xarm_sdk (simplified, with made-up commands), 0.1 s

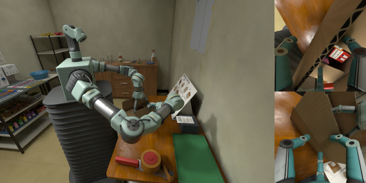R 456 -229 149, -26 66 -71, 67 65 35, 62, tips 0 -40 147, 32 19 145, -35 20 146. L 407 -66 112, 0 0 -100, 99 -15 0, 135, tips 0 75 147, 66 -38 146, -65 -38 147. Base. Camera 182 -881 662, 23 87 -44, 96 -27 -3
right.set_servo_cartesian([456.3, -228.7, 149.5, 153.5, -37.6, 150.8])
right.set_gripper_position(369)
right.move_thumb(0.0, -39.7, 146.9)
right.move_index(31.6, 18.8, 145.2)
right.move_middle(-34.6, 20.3, 146.5)
left.set_servo_cartesian([406.5, -65.9, 111.8, -180.0, 0.3, 81.6])
left.set_gripper_position(805)
left.move_thumb(0.0, 74.9, 146.9)
left.move_index(65.8, -37.5, 146.5)
left.move_middle(-65.1, -37.5, 146.6)
base.move(0.0, 0.0, 0.0)

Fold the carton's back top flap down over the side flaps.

right.set_servo_cartesian([443.0, -211.6, 121.8, 155.3, -35.9, 149.8])
right.set_gripper_position(382)
right.move_thumb(0.0, -40.4, 146.5)
right.move_index(35.5, 20.4, 146.7)
right.move_middle(-34.7, 20.5, 146.6)
left.set_servo_cartesian([405.9, -67.8, 109.6, -179.7, 0.0, 81.6])
left.set_gripper_position(795)
left.move_thumb(0.0, 72.1, 147.6)
left.move_index(64.8, -37.5, 146.5)
left.move_middle(-66.0, -36.3, 146.6)
base.move(0.1, 0.0, 0.0)
